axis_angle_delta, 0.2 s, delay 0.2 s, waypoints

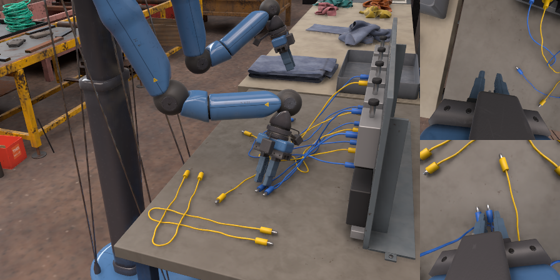R 470 -148 29, -17 -43 -88, -93 37 0, 19. L 409 441 172, 38 3 -93, 8 -100 0, 24. Base. Camera 732 -1136 681, -35 82 -46, 93 37 -4

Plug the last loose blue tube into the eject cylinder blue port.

right position: 0.0 0.2 -1.0; rotation: 0.17 -0.17 0.97 0.2; gripper: 0.0
left position: 0.0 0.0 0.0
base: 0.0 0.0 0.0
